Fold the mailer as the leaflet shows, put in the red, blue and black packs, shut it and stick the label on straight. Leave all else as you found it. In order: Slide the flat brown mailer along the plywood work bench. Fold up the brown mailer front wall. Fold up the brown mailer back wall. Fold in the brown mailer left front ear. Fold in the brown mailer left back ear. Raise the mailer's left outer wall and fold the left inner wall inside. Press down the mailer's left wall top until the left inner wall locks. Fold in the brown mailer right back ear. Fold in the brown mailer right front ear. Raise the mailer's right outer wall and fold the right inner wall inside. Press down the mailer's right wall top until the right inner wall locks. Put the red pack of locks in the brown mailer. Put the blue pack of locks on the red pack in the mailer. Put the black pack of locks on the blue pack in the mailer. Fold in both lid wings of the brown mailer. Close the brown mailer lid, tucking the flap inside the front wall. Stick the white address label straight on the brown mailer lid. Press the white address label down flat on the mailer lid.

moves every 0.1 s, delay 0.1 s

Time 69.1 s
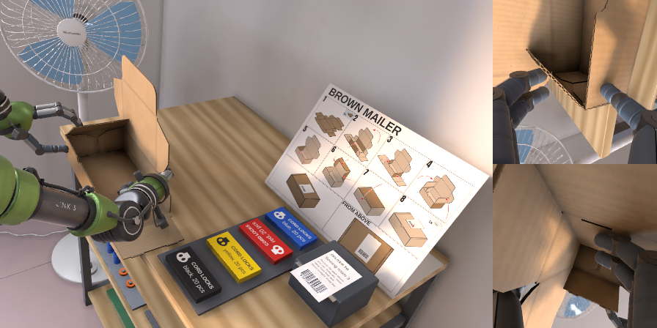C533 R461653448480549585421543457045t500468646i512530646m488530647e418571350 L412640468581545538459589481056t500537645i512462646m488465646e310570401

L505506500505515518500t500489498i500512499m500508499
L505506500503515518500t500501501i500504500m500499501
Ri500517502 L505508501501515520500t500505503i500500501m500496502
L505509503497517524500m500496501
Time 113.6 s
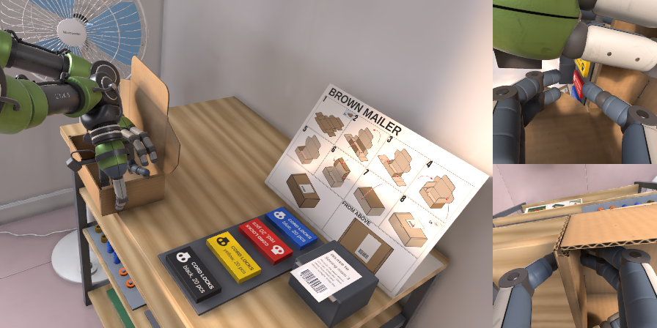C533 R449655431509600498448506585007t500488644i512511645m488512645e413565371 L462637442567522429485597516023t500517643i512477647m488477647e364564438

Lt500513503
Rt500503499 Lt500514503
Lt500515503
Rm500498500 Lt500516504
Lt500517504
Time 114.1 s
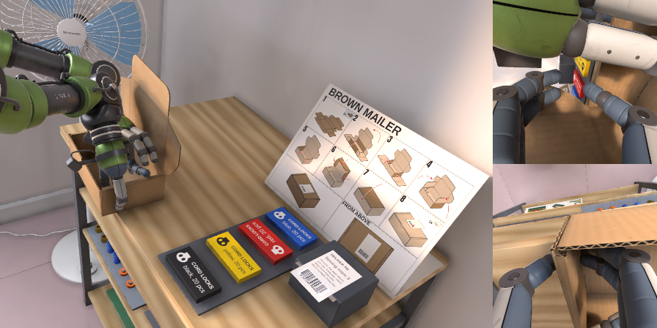C533 R449655431509600498448506585007t500488645i512511645m488512645e413565371 L462637442567522429485597516024t500518644i512477647m488477647e364564438

L499503497500500500500t500518504
Lt500519503
Lt500520503
Rt500507497i500496499m500495498 L498498499
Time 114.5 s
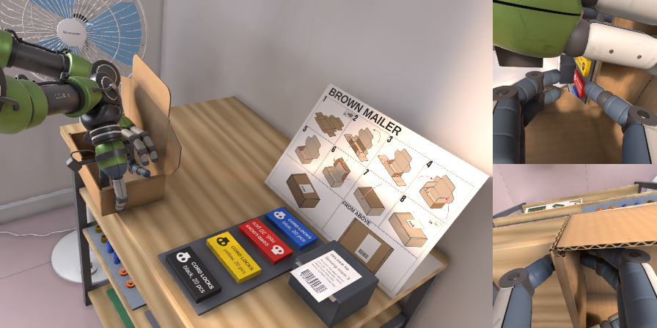C533 R449655431509600498448506585007t500488645i512511645m488512646e413565371 L462636442567522429485598516025t500519644i512477647m488477647e364564438

Rt500512495i500492497m500491496 L497487500t500521503
Rt500513494 L493479507t500521503
Rt500512495i500492497m500491496 L487477516
L478479530t500508501
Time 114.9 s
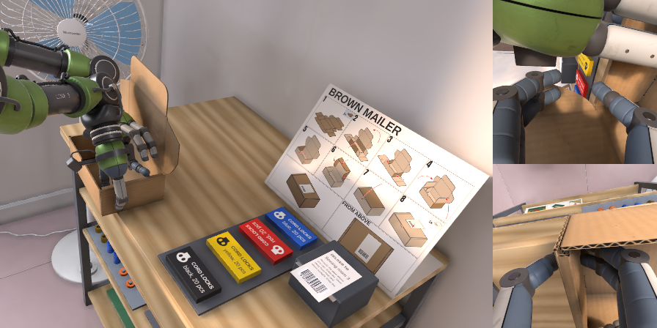C533 R449655431509600498448506585005t500489644i512511645m488511645e413565371 L461633443566522429485597516039t500533647i512477647m488477647e362565437

R499499499m500490496 L469483546t500490499
R500499501 L465488551t500485498
R503499503 L469493547t500486498
R507499507500499500500 L478496533t500492498
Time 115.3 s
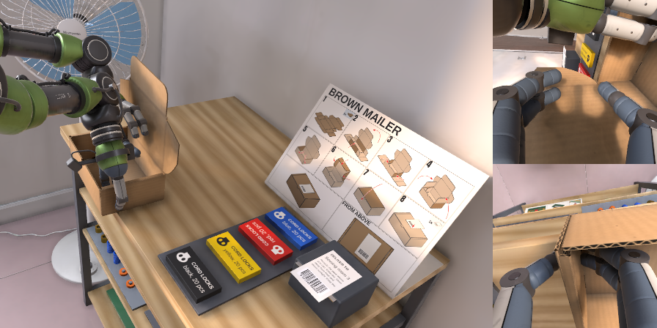C533 R449655431509600498448506585004t500489644i512511645m488512646e413565371 L453627456567522429485597516039t500533647i512477647m488477647e357566440

R512499510 L488498518t500496499
R515499513500499500500
R518498516500499500500 Lt500499500
R516498514500499500500
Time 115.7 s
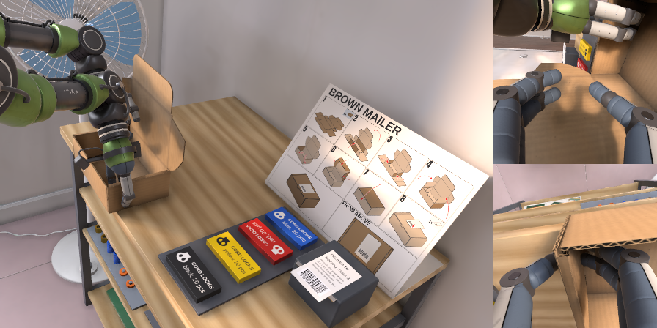C533 R452655434509600498447506585004t500489644i512511645m488512646e415562376 L447627465567522429485598516031t500525645i512477647m488477647e357565444

R510499509
R504499503
hold
hold
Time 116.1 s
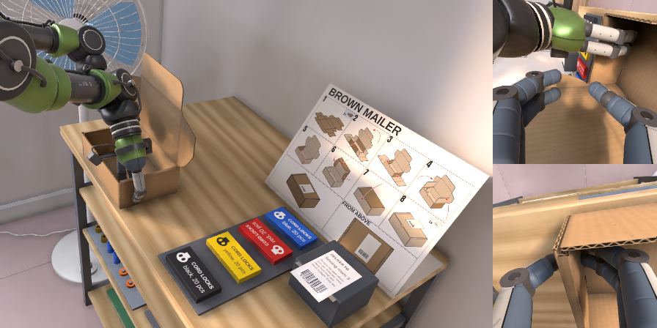C533 R456655438509600498446506584004t500489644i512510645m488512646e418558382 L447627466567522429485597516030t500524645i512477647m488477647e357565444

hold
hold
hold
Rt500509497i500494498m500491497 L486490510507495508500t500509500i500491500m500491500
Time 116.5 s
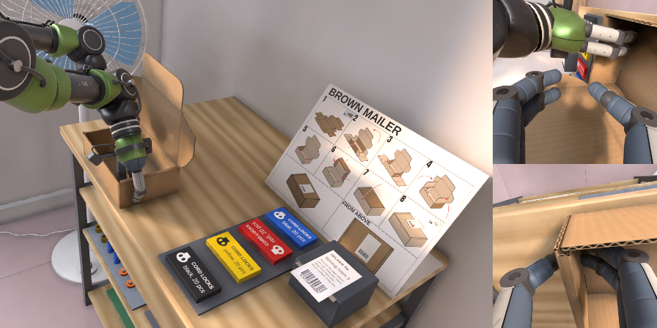C533 R456655438509600498446506584004t500489644i512511645m488512646e418558382 L447627465567522429485597516030t500524645i512477647m488477647e357565444

Rt500507497i500495498m500493497 L472480521514490517500t500504500i500496500m500496500
Rt500503499i500498499m500497499 L460473530519486523500t500511500i500489500m500489500
Rt500500499i500500499m500500499 L458471532520485525500t500502500i500497500m500497500
Rt500498500i500502500m500502500 L466477526516488519500t500510500i500490500m500490500
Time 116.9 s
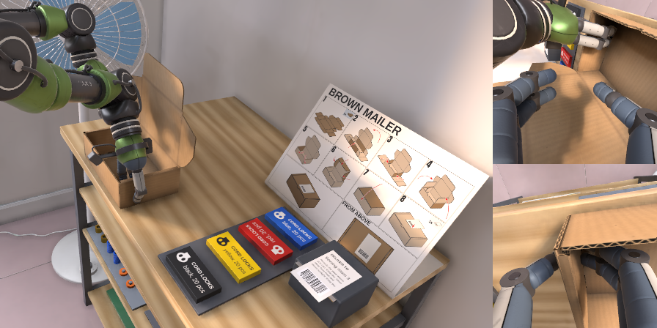C533 R456655438509600498446506584006t500489644i512511646m488512646e418558382 L439621473568545442465589528045t500532645i512470647m488470647e350569438

R500496499t500500499i500499500m500500499 L479485517510492513500t500511500i500489500m500489500
R501481499t500499500i500501500m500501500 L490493508505496506500
R501462498t500497500i500503500m500503500
R503452494503499502500t500485501i500514501m500512501 Li500497500m500497500
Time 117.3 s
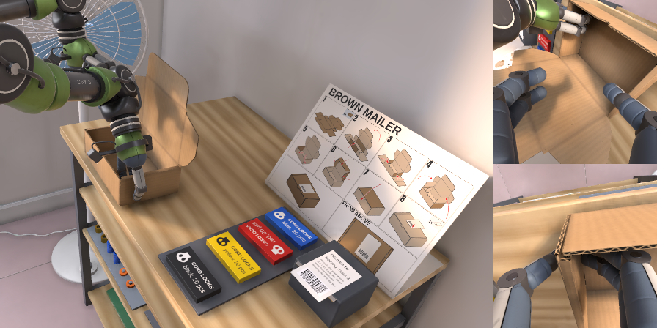C533 R457651438509600498447506584009t500487644i512512646m488514645e418559381 L432617480565561454450579535066t500542645i512459647m488459647e346570435

R505450489507499506500t500494501i500505501m500504501
R513457479516497516500t500489501i500511501m500511501
R522464469525495524500t500497500i500504500m500504500
R530474461525495523500t500488500i500512500m500512500
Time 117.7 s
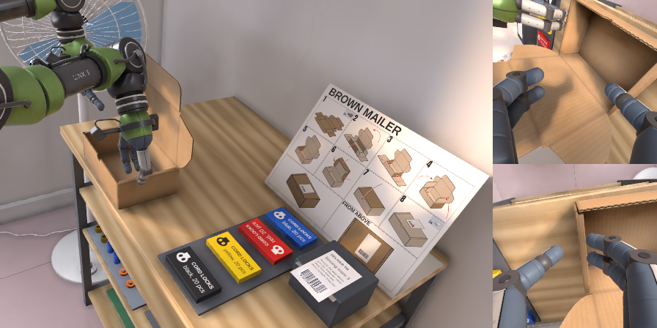C533 R459636435498600510445491583028t500476645i512522647m488522647e416566368 L431617480565561455450579535069t500544645i512457647m488458647e346570434

R535482457518497516500t500497500i500503500m500503500
R539489455507500507500t500490500i500510500m500510500
R544494453499503501500t500497500i500503500m500504500
R549497452493505496500t500489500i500511500m500512500
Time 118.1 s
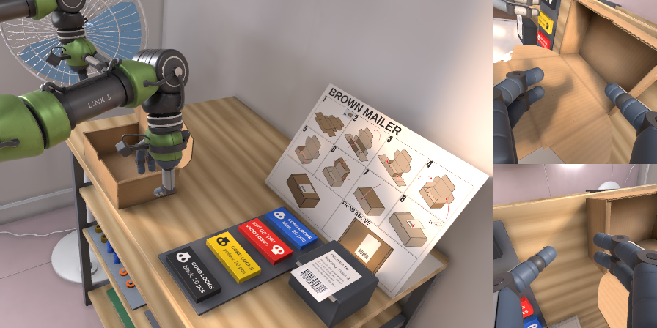C533 R470629420480594529447465577045t500468645i512530647m488531647e417570352 L432617479565561455450579535069t500544645i512457647m488457647e346570434

R553498450490506494500t500497500i500503500m500503500
R554499449489506493500t500490500i500510500m500510500
R554500448489506493500t500485500i500516500m500515500
R553502449490506494500t500477500i500524500m500523500
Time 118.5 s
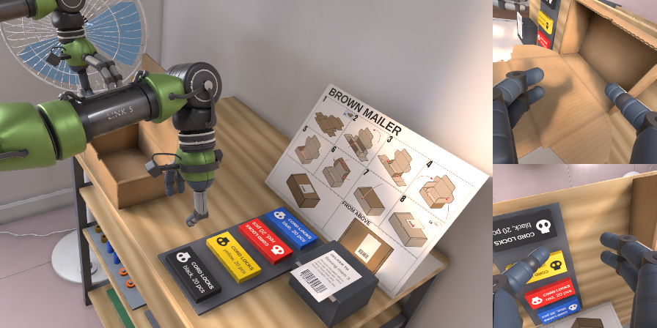C533 R488629403487597520450476584061t500460645i512538647m488539647e420570350 L431617480565561455450579535069t500544645i512457647m488457647e346570434

R551506450490506494500t500474500i500527500m500523500
R550511451491506494500t500478501i500524500m500525500
R549515452491506494500i500516499
R549519453491506494500t500491499i500508499m500510499
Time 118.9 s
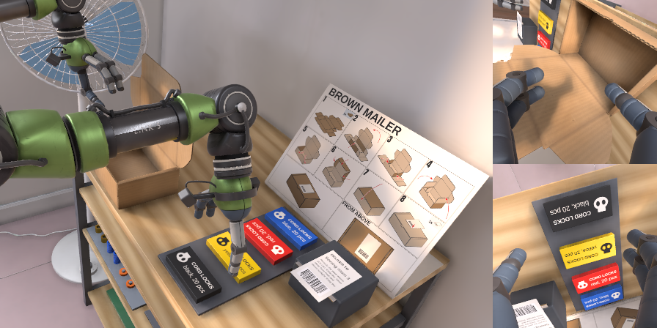C533 R506632385494599510455489589120t500431646i512569647m488568647e427569349 L431617480565561455450579535069t500544645i512457647m488457647e346570434

R547520455491505494500
R534516467t500497499
R518508481
hold
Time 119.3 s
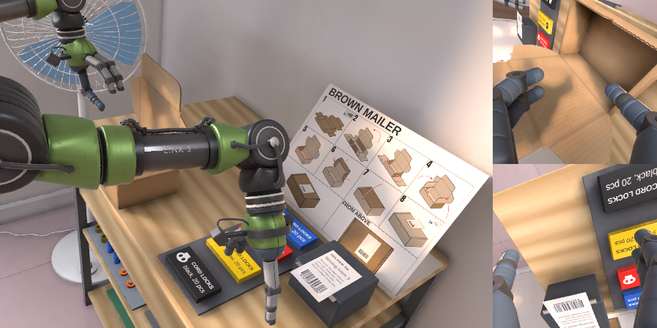C533 R520638371499600501460499592126t500425645i512573647m488574647e436565350 L432617480565561455450579535069t500544645i512457647m488457647e346570434

R499499498499501499500
R498499500
hold
hold
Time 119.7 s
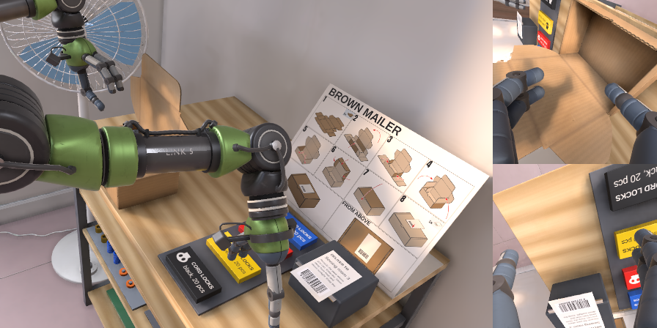C533 R520638370500600500461500592126t500425645i512573647m488574646e437565349 L431617480565561455450579535069t500544645i512457647m488457647e346570434

B501499504
B506495516
B512489534
L501500500 B518484549
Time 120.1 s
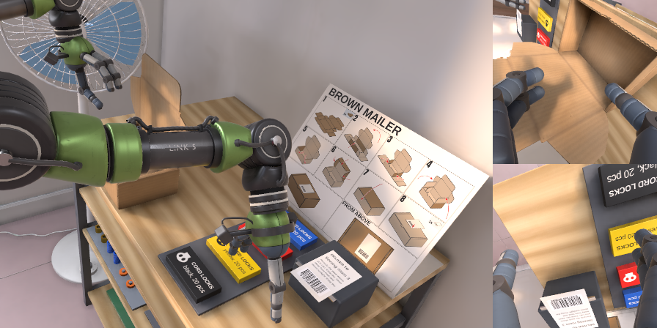C533 R522638375500600500458500591126t500425645i512573647m488574646e438565351 L429616482566561457449579533069t500544645i512457647m488457647e346570434

B522482558
B523482561
B521483557
B516486545
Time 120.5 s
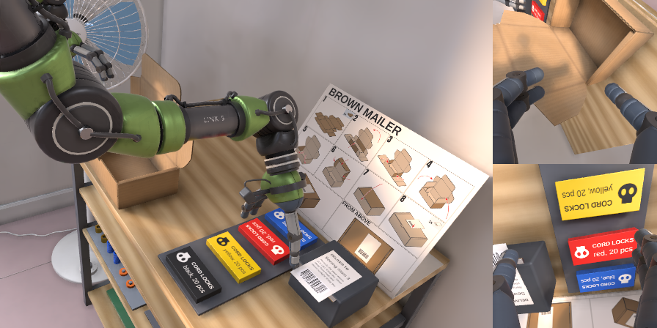C533 R530639406500600500443500582126t500425645i512573647m488574646e450565367 L421617495572561469443579524069t500544645i512457647m488457647e346570433

B510491528
hold
hold
hold
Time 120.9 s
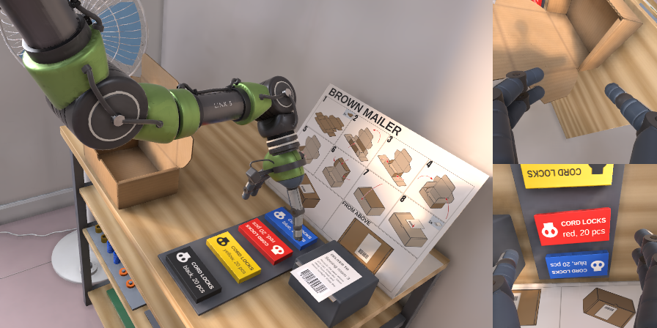C533 R531639418500600500437500578126t500425645i512573647m488574646e456565375 L416617499575561474442579520069t500544645i512457647m488457647e345570432

hold
hold
hold
hold
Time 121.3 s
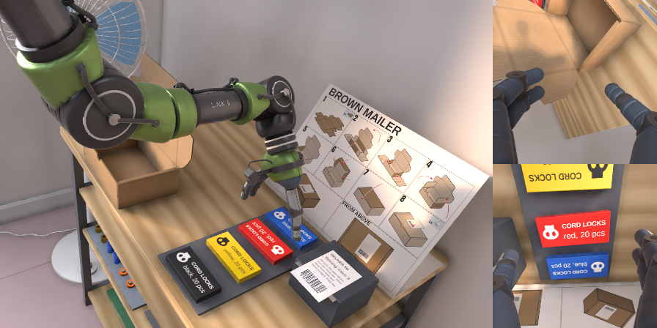C533 R530638418500600500437500578126t500425645i512573647m488574646e456565375 L415617499575561474442579520069t500544645i512457647m488457647e345570432

hold
hold
hold
hold
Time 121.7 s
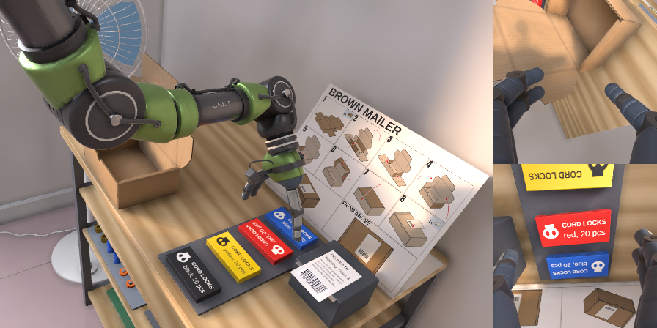C533 R531638418500600500437500578126t500425645i512573647m488574646e456565375 L415617499575561474442579520069t500544645i512457647m488457647e345570432

hold
hold
R499503499e501503501 L499503499e501503501
R499510499e501510501 L499510499e501510501
